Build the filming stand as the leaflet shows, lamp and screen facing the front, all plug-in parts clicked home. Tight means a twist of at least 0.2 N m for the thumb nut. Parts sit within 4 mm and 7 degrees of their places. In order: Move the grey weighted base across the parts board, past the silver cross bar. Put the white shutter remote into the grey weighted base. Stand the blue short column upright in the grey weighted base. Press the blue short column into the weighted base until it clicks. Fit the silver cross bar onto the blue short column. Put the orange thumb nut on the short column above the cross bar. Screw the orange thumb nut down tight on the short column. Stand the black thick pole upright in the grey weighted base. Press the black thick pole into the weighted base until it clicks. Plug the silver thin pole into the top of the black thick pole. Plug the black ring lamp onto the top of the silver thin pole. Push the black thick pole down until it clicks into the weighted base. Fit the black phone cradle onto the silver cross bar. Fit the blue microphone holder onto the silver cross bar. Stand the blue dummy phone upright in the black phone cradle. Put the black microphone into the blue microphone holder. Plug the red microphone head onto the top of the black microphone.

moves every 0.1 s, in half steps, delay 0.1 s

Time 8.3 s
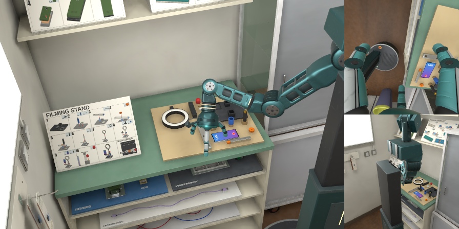C539 R516790556498600500516500599148t500416653i573542653m427542653e582744554

hold
B500500502
B500500507
B500500515
B500500523
B500500530
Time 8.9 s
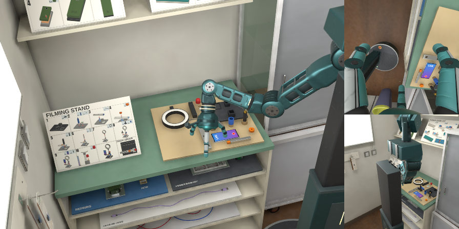C539 R515790554498600500514500599148t500416653i573542653m427542653e581744553

R500500497 B500500537
B500500544
B500500551
B500500556
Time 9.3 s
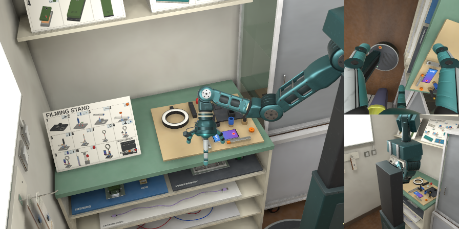C539 R512790541498600500504500600148t500416653i573542653m427542653e578744547

B500500562
B500500567
B500500573
R500500497 B500500577
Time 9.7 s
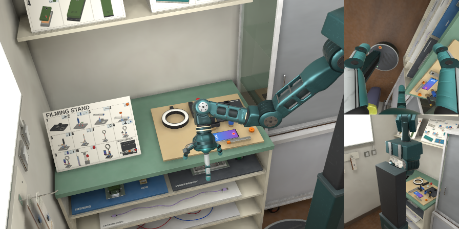C539 R510790519498600500487500599148t500416653i573542653m427542653e574744537

B500500580
B500500583
B500500586
B500500588
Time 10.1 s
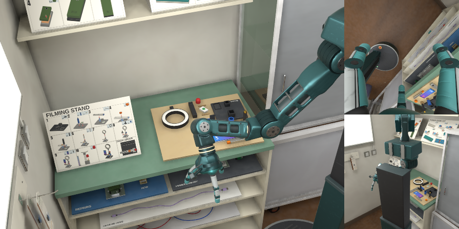C539 R513790491499600499465500594148t500416653i573542653m427542653e571744522

B500500589
B500500590
B500500590
B500500590
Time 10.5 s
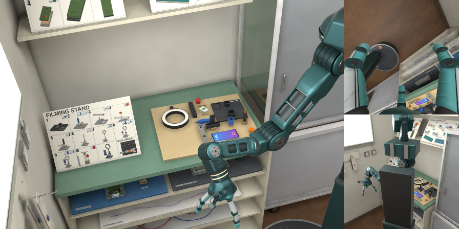C539 R523790461499600499443500582148t500416653i573542653m427542653e572744506

B500500588
B500500586
B500500583
B500500581
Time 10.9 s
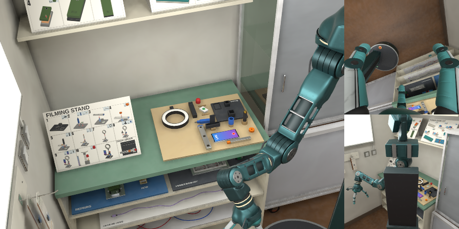C539 R541790435499600499424500565148t500416653i573542653m427542653e577744490

B500500576
B500500572
B500500567
B500500561
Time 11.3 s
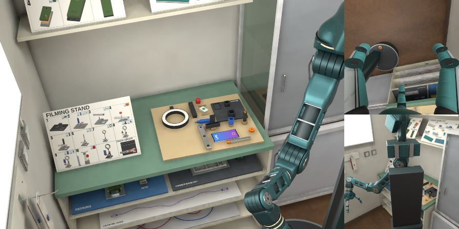C539 R561790416499600499412500547148t500416653i573542653m427542653e584744478

R499500502 B500500555
B500500549
B500500543
B500500536
